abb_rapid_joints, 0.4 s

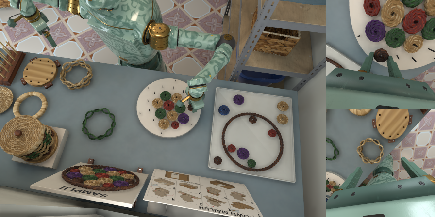R joints 147 51 -85 119 -102 136 -137, 397 -210 281, 1 0 -100, -33 -94 0, 110. L joints 114 115 -87 125 133 -121 9, 313 517 72, 0 1 -100, -68 -73 -1, 38. Torso joints 153. Base. Camera 798 621 1140, -35 -20 -92, -46 89 -1
T_ROB_R: MoveAbsJ [147.0,50.8,-85.3,118.5,-101.8,135.8,-137.1], vmax, fine, tool0;
T_ROB_R: g_MoveTo 110.0;
T_ROB_L: MoveAbsJ [113.7,115.3,-86.8,125.3,133.3,-120.7,8.7], vmax, fine, tool0;
T_ROB_L: g_MoveTo 38.3;
Set_torso [152.8];
Set_base [0.0,0.0,0.0];

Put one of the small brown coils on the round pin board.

T_ROB_L: MoveAbsJ [113.5,115.1,-87.7,125.7,132.7,-119.4,8.9], vmax, fine, tool0;
T_ROB_L: g_MoveTo 30.8;
Set_base [0.0,-0.1,0.0];
